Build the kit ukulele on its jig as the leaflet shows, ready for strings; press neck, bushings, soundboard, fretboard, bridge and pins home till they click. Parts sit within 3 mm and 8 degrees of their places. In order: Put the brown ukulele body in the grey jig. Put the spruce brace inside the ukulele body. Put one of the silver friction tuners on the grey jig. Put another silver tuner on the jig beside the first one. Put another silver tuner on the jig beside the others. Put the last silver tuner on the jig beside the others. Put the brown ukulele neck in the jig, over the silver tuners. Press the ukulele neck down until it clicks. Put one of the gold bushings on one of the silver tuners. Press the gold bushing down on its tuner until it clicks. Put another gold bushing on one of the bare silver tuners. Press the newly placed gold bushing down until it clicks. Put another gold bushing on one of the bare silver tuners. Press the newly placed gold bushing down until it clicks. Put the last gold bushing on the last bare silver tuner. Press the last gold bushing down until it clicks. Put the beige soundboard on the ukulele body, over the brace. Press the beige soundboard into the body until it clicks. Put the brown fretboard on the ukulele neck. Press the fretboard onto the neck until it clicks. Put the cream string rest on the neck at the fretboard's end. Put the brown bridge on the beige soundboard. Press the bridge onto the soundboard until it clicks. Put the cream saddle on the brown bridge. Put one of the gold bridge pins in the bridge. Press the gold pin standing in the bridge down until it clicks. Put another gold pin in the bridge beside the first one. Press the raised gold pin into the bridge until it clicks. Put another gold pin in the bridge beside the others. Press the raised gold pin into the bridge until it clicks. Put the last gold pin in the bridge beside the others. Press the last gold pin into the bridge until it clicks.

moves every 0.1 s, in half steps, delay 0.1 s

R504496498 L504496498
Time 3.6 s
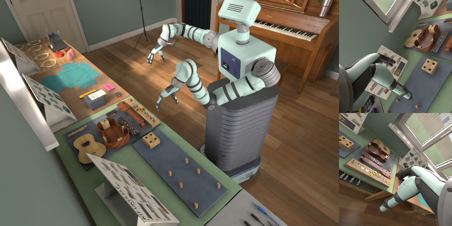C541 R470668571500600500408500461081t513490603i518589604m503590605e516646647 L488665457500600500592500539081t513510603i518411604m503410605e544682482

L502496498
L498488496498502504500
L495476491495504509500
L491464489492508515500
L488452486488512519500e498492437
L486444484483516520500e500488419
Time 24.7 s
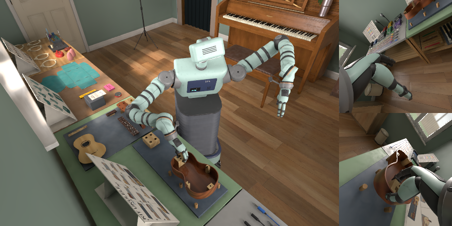C541 R501720420499600493564495423033t513517604i520563605m506562605e435699489 L637699477500600500526500596081t513510603i518411604m503410605e660647571

R496528503498500502500
R496526503
R498516502
R500512502
R500510502
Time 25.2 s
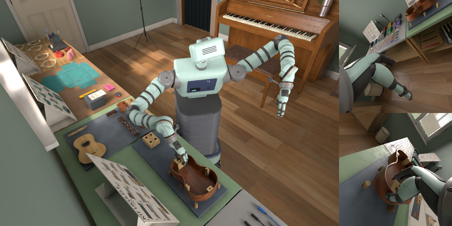C541 R500726420498600492564495423033t513517604i520563605m506562605e434702490 L636699477500600500526500596081t513510603i518411604m503410605e660647571

R500516502
R498522502
R498526502
R500522502
R500510502
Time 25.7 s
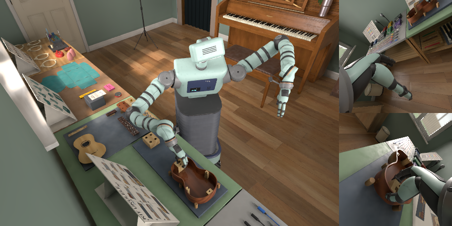C541 R500732420498600492564495423033t513517604i520563605m506562605e434706491 L636699477500600500526500596081t513510603i518411604m503410605e660647571

hold
hold
R500498502t501518496i500491498m499490496
Rt500506499i500497500m500496499
Rt500499500i500501500m500501500
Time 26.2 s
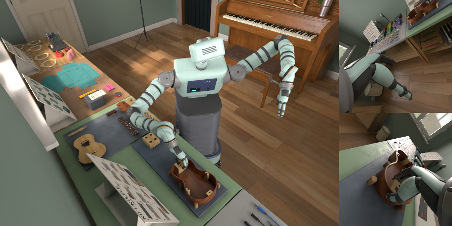C541 R500734420498600492564495423034t513517604i520563605m506563605e434707491 L637699477500600500526500596081t513510603i518411604m503410605e660647571

Rt500499500i499501500m500501500
Rt500499500i500502500m500502500
Rt500498500i500502500m500502500
Rt500494500i500505500m500505500
Rt500490500i500508500m500508500
Rt500493500i500506500
hold
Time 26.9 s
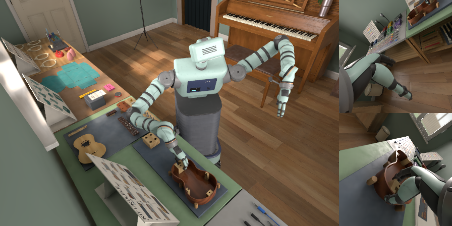C541 R500734420498600492564495423047t512509604i520569606m506569606e434707491 L637699477500600500526500596081t513510603i518411604m503410605e660647571

hold
hold
R500494502
R500480502
R498464502
R498454504
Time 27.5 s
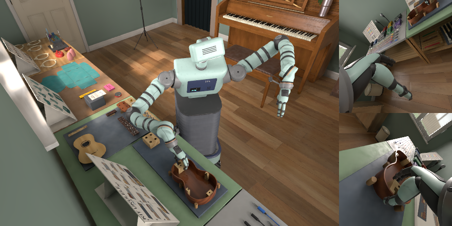C541 R500733420498600492564495423054t512506604i520572605m506573606e434706491 L636699477500600500526500596081t513510603i518411604m503410605e660647571

R500450504
R500452502
R500458502
R500474502
hold
